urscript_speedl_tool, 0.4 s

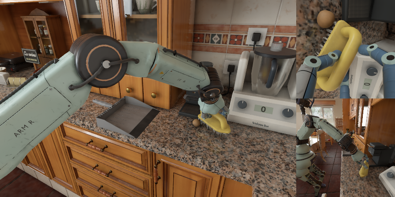R 254 429 674, 31 78 55, 73 -56 39, 39, tips 0 -16 149, 31 16 148, -28 13 146. Camera 1418, -2 46 89, 100 4 0

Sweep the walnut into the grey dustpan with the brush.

speedl(in_tool([0.032, -0.062, -0.033, -0.08, -0.27, 0.41]), a=5)
rq_move(213)
set_thumb([0.000, 0.000, 0.000])
set_index([0.000, 0.000, 0.000])
set_middle([0.000, 0.000, 0.000])
